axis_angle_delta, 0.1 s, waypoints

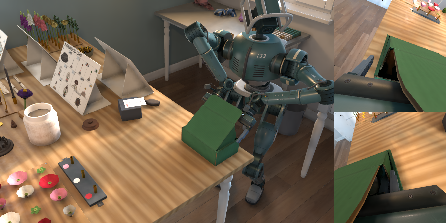R 432 -78 106, 75 -20 -63, -32 -94 -9, 2. L 474 107 107, 73 -21 -65, -20 -98 9, 88. Base. Camera 1647 609 1109, -66 -49 -57, -60 80 0

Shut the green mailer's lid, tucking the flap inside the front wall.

right position: 0.2 0.1 -0.4; rotation: 0.05 0.96 -0.29 2.0; gripper: 0.0
left position: -4.8 1.4 0.0; rotation: 0.40 0.90 0.19 11.7
base: 0.0 0.0 0.0
